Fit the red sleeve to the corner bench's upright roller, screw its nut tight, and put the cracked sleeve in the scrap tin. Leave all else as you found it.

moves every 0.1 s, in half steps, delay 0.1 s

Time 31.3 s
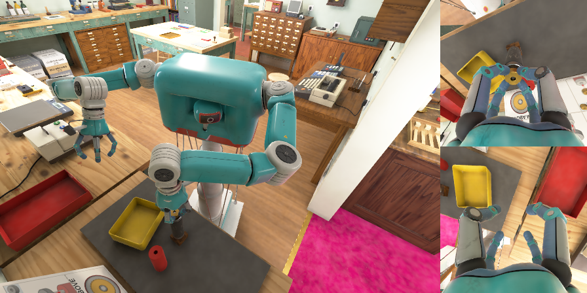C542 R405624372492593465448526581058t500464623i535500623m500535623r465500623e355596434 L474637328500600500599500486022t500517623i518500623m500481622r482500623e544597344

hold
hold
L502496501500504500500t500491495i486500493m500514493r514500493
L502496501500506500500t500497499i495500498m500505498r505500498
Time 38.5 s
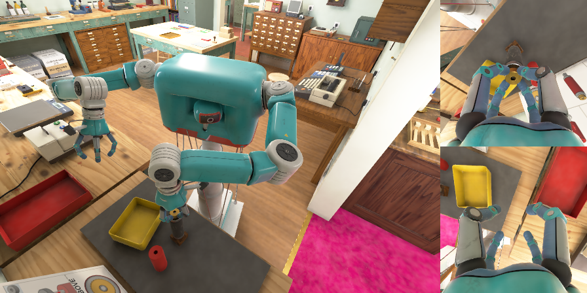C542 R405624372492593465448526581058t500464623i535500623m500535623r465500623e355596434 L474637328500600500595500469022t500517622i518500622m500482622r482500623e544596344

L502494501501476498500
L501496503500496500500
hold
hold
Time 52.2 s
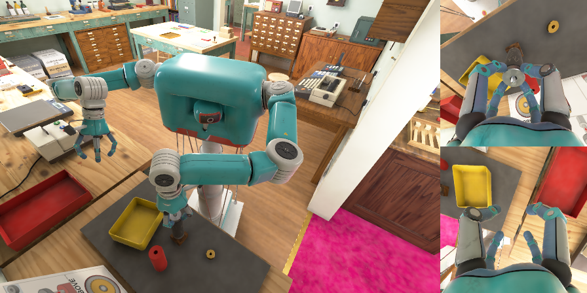C542 R405624372492593465448526581058t500464623i535500623m500535623r465500623e355596434 L474641328500600500596500473035t500524623i525500623m500475623r475500623e545594344

R503496499 Lt500493496i484500494m500517494r516500494
R517492485500496500500 L499496502499502502500t500489494i479500490m500522490r521500490
R535490466498490499500 L499492502i480500491r520500491
R556486444495484497500e526486443 L502476501r519500491
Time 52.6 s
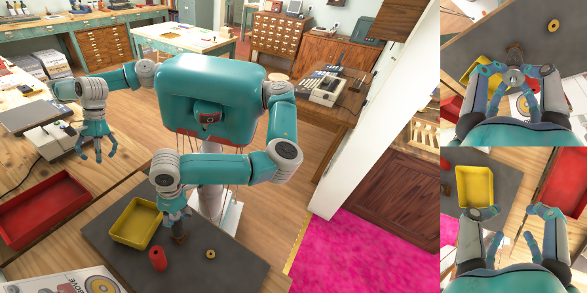C542 R408623369493593465445526579058t500464623i535500623m500535623r465500623e357597429 L474641328500600500596500472031t500522622i522500622m500478623r478500622e545594344

R573482431493480496500e538480429 L502458501
R582480427495480497500e551490419 L502446501
R587482431495480497500 L506440499498502499500
R590482433495478497500 L524446485494506501500
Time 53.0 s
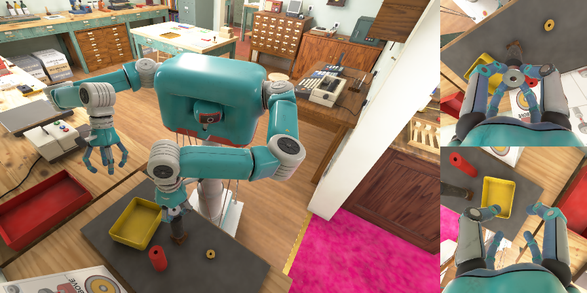C542 R423620354500592461436530571058t500464623i535500623m500535623r465500623e365594416 L474633328500600500596500472031t500522622i522500622m500478623r478500622e545591343

R593484437497478498500 L549460470488510504500
R598486440496478499500 L572480457481514507500
R600486447494478501500 L586498447476516508500
R601488452496478502500 L591504443474518507500
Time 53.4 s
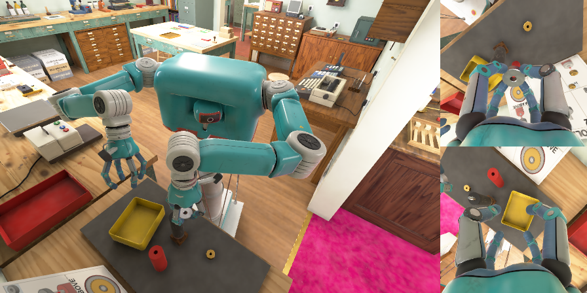C542 R447618339509591460424532556058t500464623i535500623m500535623r465500623e384592397 L489627318495599487593500462031t500522622i522500622m500478623r478500622e561586342

R604488456498478503500 L592502441474520507500
R606490460497476505500 L592498441472518506500
R603496465497478505500 L590496444473518504500
R572514478496484502500 L575496456477514502500
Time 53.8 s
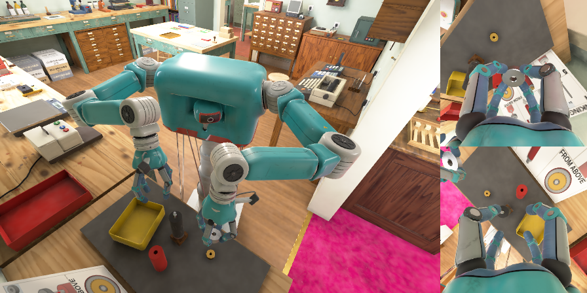C542 R470616330512591460414530542058t500464623i535500623m500535623r465500623e404588388 L509627305488594469586494450031t500522622i522500622m500478623r478500622e582587345

R535528490496492502500 L555496467483510501500
R509522497 L527494484490506501500
hold
hold
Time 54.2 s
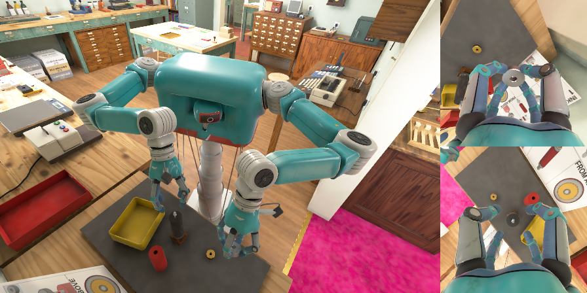C542 R475621328513591460413529538058t500464623i535500623m500535623r465500623e408589387 L516627300486591462584490446031t500522622i522500622m500478623r478500622e590587348

L501496503
R501496503
hold
R501512503
R498536506
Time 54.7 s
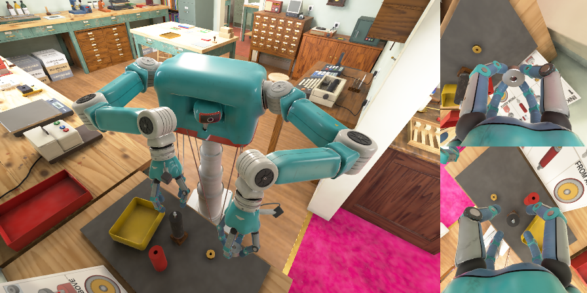C542 R475621328513590459413530538058t500464623i535500623m500535623r465500623e407590387 L516627300486591462584490446031t500522622i522500622m500478623r478500622e590587348

R499560509
R499578509 Li481499492r519499492
R500582507 Li481499492r519499492
R499574504e497550508 Li481499492r519499492
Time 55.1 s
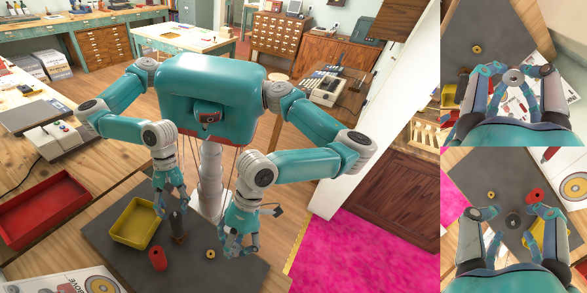C542 R474636329513590459413530539058t500464623i535500623m500535623r465500623e405599388 L516627300486592462584490446031t500522622i522500623m500478623r478500623e590587348

R499560504 Li481499491r519499491
R501550503 Li481499491r519499491
R501534503 Li481499491r519499491
R501514503 Li481499491r519499491
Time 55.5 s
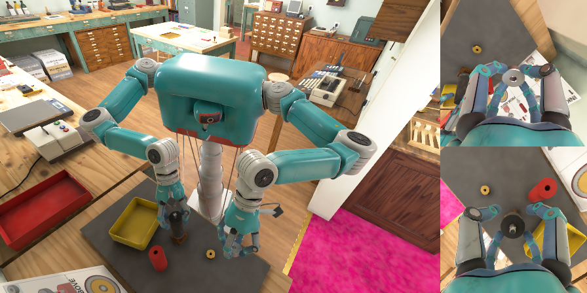C542 R474648330513590459413530538058t500464623i535500623m500535623r465500623e405605389 L516627300486592462584490446031t500522622i522500623m500478623r478500623e590587348

Li481498491r519498491
Li481498491r519498491
Li481498491r519498491
R499500502t500505500i495500500m500495500r505500500 Li481498491r519498491
R499504502 Li481498491r519498491
R500506500t500506500i495500500m500495500r505500500 Li481498491r519498491
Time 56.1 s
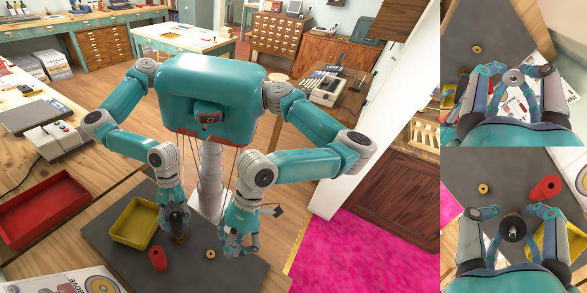C542 R474650330513590459413530538056t500465623i535500623m500535623r465500623e405607389 L516627300486591462584490446031t500522622i522500623m500478623r478500623e590587348

R502502501501502498500t500506500i495500500m500495500r505500500 Li481498491r519498491
Rt500506500i495500500m500495500r505500500 Li481498491r519498491
Rt500506500i495500500m500495500r505500500 Li481498491r519498491
R501496503500502500500t500506500i495500500m500495500r500500499 Li481498491r519498491
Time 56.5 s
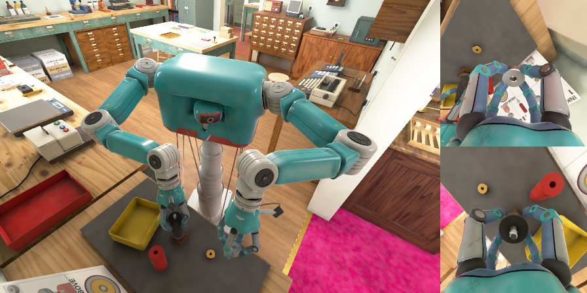C542 R474651330513591460413530539041t500474623i528500623m500528623r471500623e405607390 L516627300486591462584490446031t500522622i522500623m500478623r478500623e590587348

Rt500506500i495500500m500501500r499500500 Li481498491r519498491
Rt500500499i495500500 Li481498491r519498491
R499498502500502500500t500506497i493500497m500490497r508500498 Li481498491r519498491
R499498502t500510495i487500494m500481493r516500495 Li481498491r519498491
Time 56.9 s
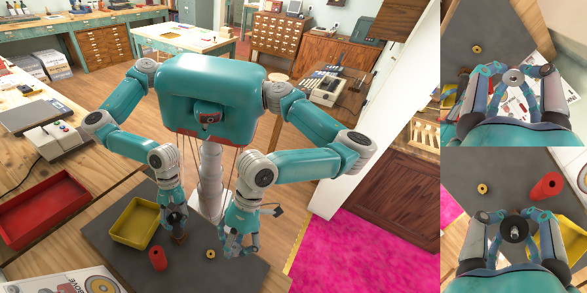C542 R474651330513591460414530540040t500476624i524500624m500529624r471500623e406607389 L516627300486591462584490446031t500522622i522500623m500478623r478500623e590587348

Rt500511496 Li481498491r519498491
R502496501499502497500 Li481498491r519498491
Ri488500495r515500495 Li481498491r519498491
R501484503t500510496m500482493 Li481498491r519498491
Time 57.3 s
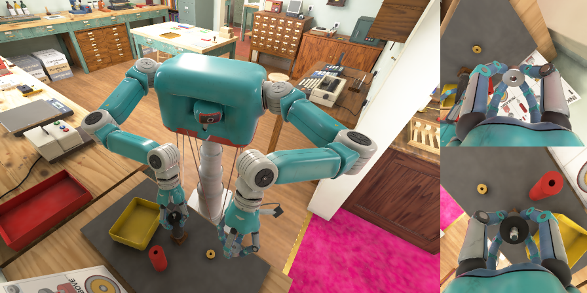C542 R474651330513591460414531541036t500478623i523500623m500527623r473500623e406607390 L516627300486591462584490446031t500522622i522500623m500478623r478500623e590587348

R501464503i487501494 Li481498491r519498491
R502440501t500511495i486501494m500480492r516501494 Li481498491r519498491
R502420501t500512495i485501493m500479492r518501493 Li481498491r519498491
R502412504t500513494i483501492m500477490r520501492 Li481498491r519498491
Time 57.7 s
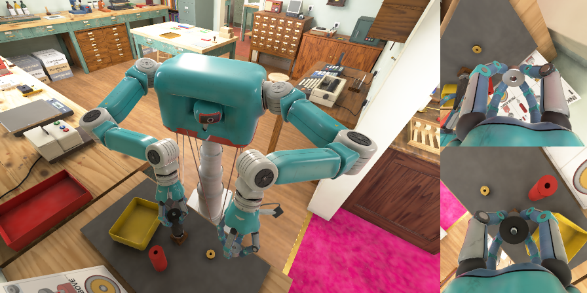C542 R474643330513591460415531542036t500478623i523500622m500527623r473500623e405601388 L516627300486592462584490446031t500522622i522500623m500478623r478500623e590587348

R502412504i483501492r520501492 Li481498491r519498491
R501414503i483501492m500478491r520501492 Li481497491r519497491
R501412503i483501492r519501492 Li481497491r519497491
R489416505500502500500i483501493r519501492 Li481497491r519497491
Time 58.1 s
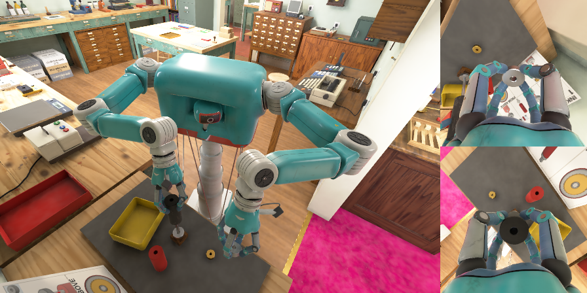C542 R474627330513591460415531542036t500478623i522500622m500527623r473500623e406594387 L516627300486592462584490446031t500522622i522500623m500478623r478500623e590587348

R468430512502508501500i483502493r520501492e485472504 Li481497491r519497491
R440454518502514501500i483502493r520501492e460488514 Li481497491r519497491
R417482524502518501500i483502493r520502492 Li481497491r519497491
R407510527503520502500i483502492r520502491 Li481497491r519497491
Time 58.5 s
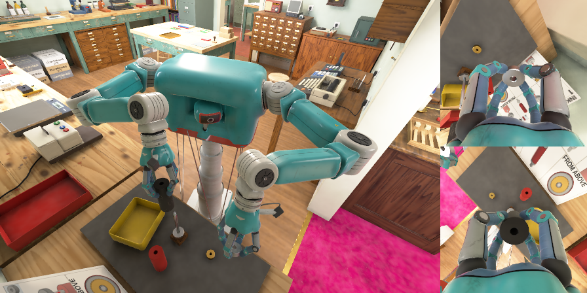C542 R465612332510591460418530548035t500479623i522500622m500527623r473500623e398587390 L516627300486592462584490446031t500522622i522500623m500478623r478500623e590588348

R409532526503518502500i483502492r520502491 Li481497491r519497491
R423554521502514501500i483502492r520502491 Li481497491r519497491
R440574518502508501500i484502492r520502491 Li481497491r519497491
R457586514502504501500i484502493r520502492 Li481497491r519497491
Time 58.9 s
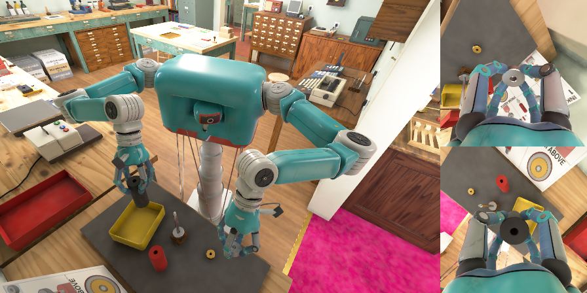C542 R446622337504592460424529558035t500479623i522500622m500527623r473500623e385594397 L516627300486591462584490446031t500522622i522500623m500478623r478500623e590588348

R466592511i484503493r520502492 Li481497491r519497491
R474584509i484503493r520502492 Li481497491r519497491
R481566507499500502500i484503492m499477490r520503491 Li481497491r519497491
R489538505i484503492r520503491 Lt500490496i481497491r519497491
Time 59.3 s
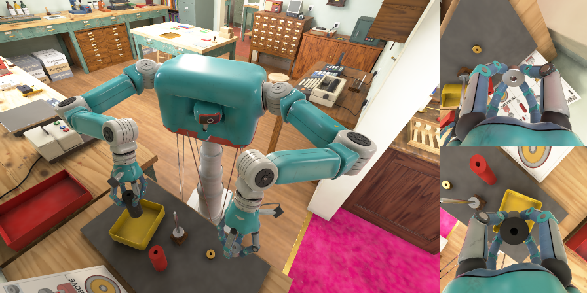C542 R439641339503592461424528559035t500479623i522500622m500527623r473500623e379604403 L516627300486592462584490446031t500522622i522500623m500478623r478500623e590588348

R496514502i484503493r520503492 Li481497491r519497491
Ri484503493m499478491r520503492 Li481497491r519497491
Ri484503493m499478491r520503491 Li481497491r519497491
Ri484503493r520503491 Li481497491r519497491
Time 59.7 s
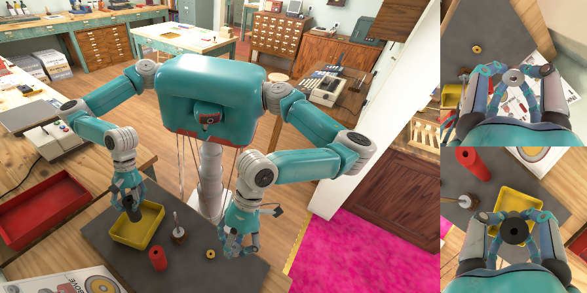C542 R438645339503592460424528559035t500479623i522500622m500527623r473500623e379606403 L516627300486592462584490446031t500523622i522500623m500478623r478500623e590588348

R499506504t500512495i484504493m499477490r520503491 Li481497491r519497491
R498522506i484504493m499477490r520503491 Li481497491r519497491
R498540503503500499500i484504493m499478490r520503491 Li481497491r519497491
R499552502i484504493m499478491r520503491 Li481497491r519497491
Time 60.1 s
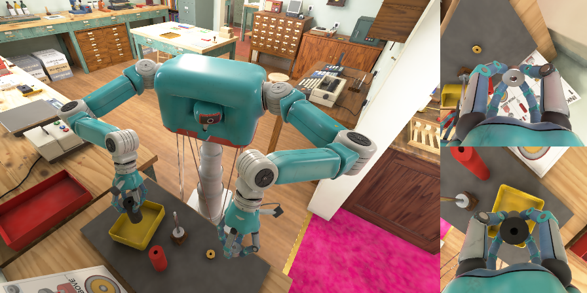C542 R438650339503592461424528559035t500479623i522500622m500527623r473500623e379608404 L516627301486591462584490446031t500523622i522500623m500478623r478500623e590588348

R499550504i484504493m499478490r520504491 Li481497491r519497491
R501536503i484504493m499477490r520504491 Li481497491r519497491
R501524503i484504493m499478490r520504491 Li481497491r519497491
R501516503i484504493m499478490r520504491 Li481497491r519497491
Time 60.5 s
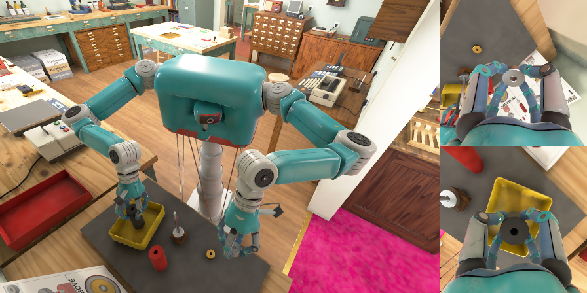C542 R438660339503592462424527559035t500479623i522500622m500527623r473500623e379613405 L516627300486592462584490446031t500523622i522500623m500478623r478500623e590588348

R501510503i484504493m499478490r520504491 Li481497491r519497491
Ri484504493m499478491r520504491 Li481497491r519497491
Ri484504493m499478491r520504491 Li481497491r519497491
Rt500512495i484504493m499478491r520504491 Li481497491r519497491
Ri484504493m499478491r520504491 Li481497491r519497491
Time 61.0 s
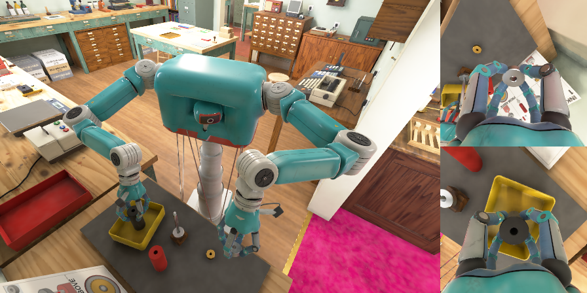C542 R438661340503592462424528559037t500478623i523500622m500528623r473500623e379614406 L516627301486591462584490446031t500523622i522500623m500478623r478500623e590588348

Rt500506498i492502497m500489496r511502496 Li481497491r519497491
R501498503t500501500i499500500m500499500r501500500 Li481497491r519497491
R501496503t500499500i501500500m500501500r499500500 Li481496491r519496491
R501496503499500502500t500497500i502500500m500502500r498500500 Li481496491r519496491
Rt500496500i503500500m500503500r497500500 Li481496491m500521490r519496491
R501496503500498500500t500490500i508500500m500508500r492500500 Li481496491r519496491
R501484503t500483500i517500500m500516500r484500500 Li481496491r519496491
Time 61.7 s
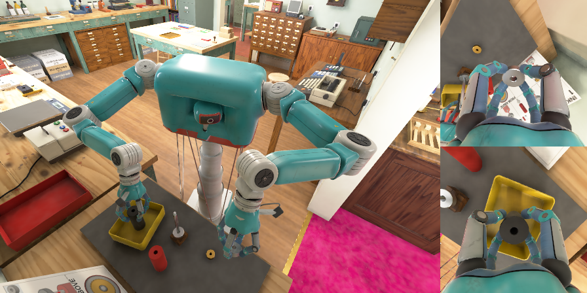C542 R438661340503592461424527559046t500472623i527500623m500532623r469500623e379614405 L516627300486592462584490446031t500523622i522500623m500478623r478500623e590588348

R499464502t500484500i516500501m500513500r487500500 Li481496491r519496491
R502444501i512500500m500508500r492500500 Li481496491r519496491
R502430501500502500500 Li481496491r519496491
R510430492500498500500 Li481496491r519496491
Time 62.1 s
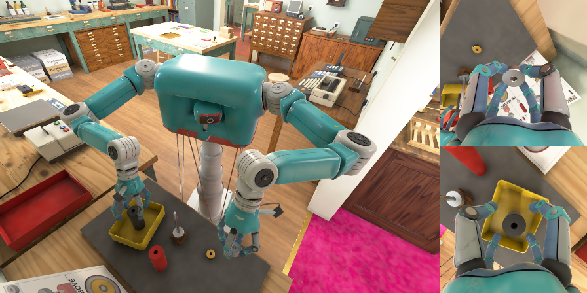C542 R438650340503592461424527559074t500457623i543500623m500544623r457500623e379608404 L516627300486592462584490446031t500523622i522500623m500478623r478500623e590588348

R523436472498490499500i501500500 Li481496491r519496491
R539452452498480499500 Li481496491r519496491
R552474436498474499500 Li481496491r519496491
R559492429497470498500 Li481496491r519496491
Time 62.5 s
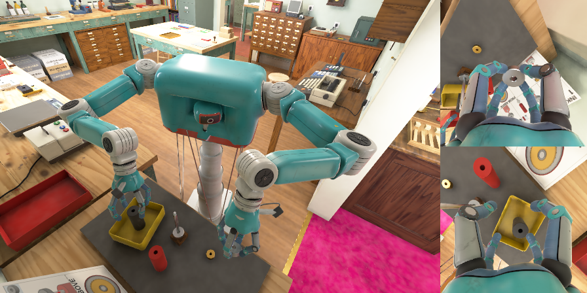C542 R446641330509592462417528548074t500456623i544500623m500544623r457500623e386602397 L516627300486591462584490446031t500523622i522500623m500478623r478500623e590588348

R560496427494470498500 Li481496491r519496491
R559496426494470498500 Li481496491r519496491
R560500427494470498500 Li481496491r519496491
R549512441494476498500 Li481496491r519496491
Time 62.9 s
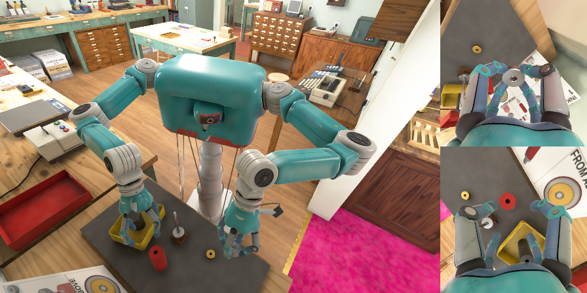C542 R457641315518591462410530530074t500456623i544500623m500544623r457500623e398601391 L516627301486591462584490446031t500523622i522500623m500478623r478500623e590588348

R528530466494486498500 Li481496491r519496491
R512530486496494499500 Li481496491r519496491
Li481496491r519496491
R501500503 Li481496491r519496491
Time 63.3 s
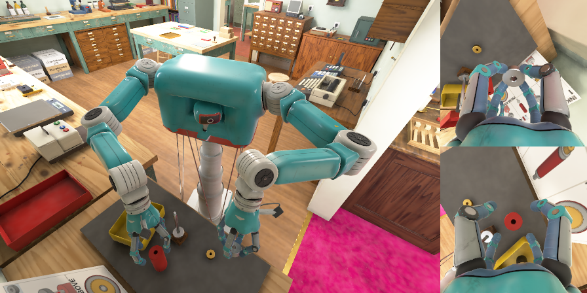C542 R463647308522589461407532520074t500456623i544500623m500544623r457500623e408602387 L516627300486592462584490446031t500523622i522500623m500478623r478500623e590588348

R501498503 Li481496491r519496491
Li481496491r519496491
R501508503t500505500i495500500m500495500r505500500 Li481496491r519496491
R501524503 Li481496491r519496491
R501540503t500505500i495500500m500495500r505500500 Li481496491r519496491
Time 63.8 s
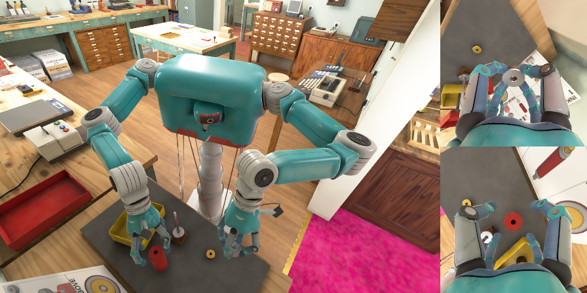C542 R463648308522589461407532520073t500457623i543500623m500543623r457500623e408603388 L516627300486591462584490446031t500523622i522500623m500478623r478500623e590588348

R501546503t500505500i495500500m500495500r505500500 Li481496491m501521490r519496491
R501548503t500505500i495500500m500495500r505500500 Li481496491m501521490r519496491
R501542503t500505500i495500500m500495500r505500500 Li481496491r519496491
R502528501t500506500i495500500m500494500r505500500 Li481496491m501520490r519496491
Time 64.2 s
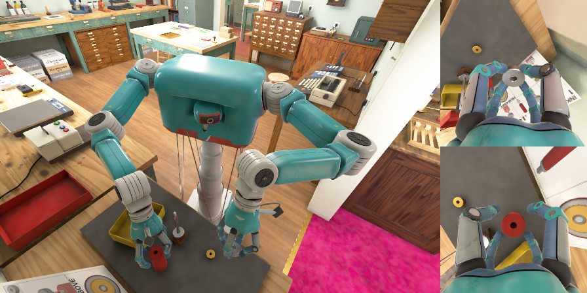C542 R463659308522589461407532520058t500465623i536500623m500536623r464500623e410609389 L516627300486592462584490446031t500523622i522500623m500478623r478500623e590588348

R499512502t500506500i495500500m500494500r505500500 Li481496491m501520490r519496491
Rt500506500i495500500m500494500r505500500 Li481496491r519496491
R501496503500502500500t500506500i495500500m500494500r505500500 Li481496491m501521490r519496491
Rt500506500i495500500m500494500r505500500 Li481496491m501521490r519496491
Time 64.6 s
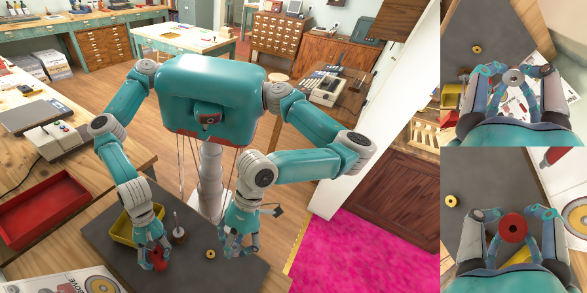C542 R463662308522589461407532520046t500471623i531500623m500531623r469500623e410610389 L516627300486592462584490446031t500523622i522500623m500478623r478500623e590588348

Rt500506500i495500500m500494500r505500500 Li481496491r519496491
Rt500501500i495500500m500499500r506500500 Li481496491m501520490r519496491
R500496500501502498500i495500500r500500499 Li481496491m501520490r519496491
Rt500500499i498500500m500499499r500500499 Li481496491r519496491
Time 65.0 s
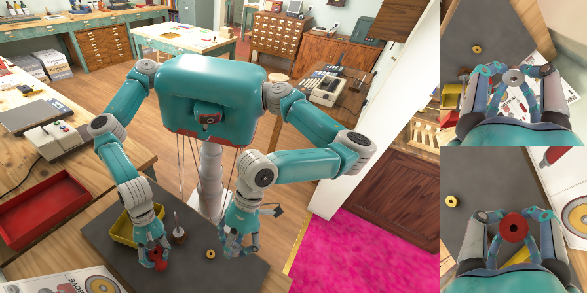C542 R463662309522589461408532521040t500475624i526500623m500528624r473500624e410610389 L516627301486591462584490446031t500523622i522500623m500478623r478500623e590588348

Rt500508497i493500497m500489496r510500496 Li481496491m501521490r519496491
R501496503498502499500t500513495i487500494m500482493r518500494 Li481496491m501521490r519496491
Li481496491r519496491
Li481496491m501520490r519496491
